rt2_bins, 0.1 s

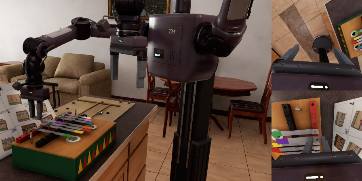R 586 -287 177, 0 0 -100, 54 -84 0, 26. L 478 186 410, 0 0 -100, 0 -100 0, 110. Base. Camera 897 737 548, -62 -75 -24, -78 63 5

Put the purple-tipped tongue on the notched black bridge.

0 140 137 127 128 128 128 255 128 128 128 128 128 128 0 128 128 128
